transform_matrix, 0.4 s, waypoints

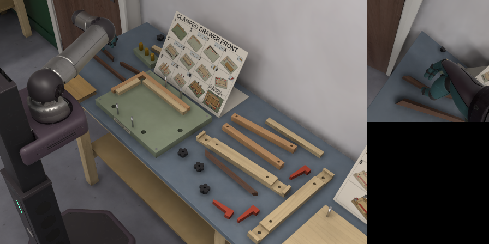R 578 466 50, 0 0 -100, 100 -8 0, 27, tips 15 26 124, 23 68 125, 6 68 125, -10 40 66, -22 39 60. Base. Camera -385 -1201 1440, 46 53 -71, 75 -66 0
matrix: 0.078 0.997 0.000 0.578 0.997 -0.078 0.002 0.466 0.002 0.000 -1.000 0.050; gripper: 0.027; thumb: 0.015 0.026 0.124; index: 0.023 0.068 0.125; middle: 0.006 0.068 0.125; ring: -0.010 0.040 0.066; little: -0.022 0.039 0.060
base: 0.000 0.000 0.000

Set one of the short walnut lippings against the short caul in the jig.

matrix: 0.087 0.996 -0.001 0.576 0.996 -0.087 0.001 0.467 0.001 -0.001 -1.000 0.015; index: 0.024 0.067 0.125; middle: 0.006 0.067 0.125; little: -0.021 0.039 0.060
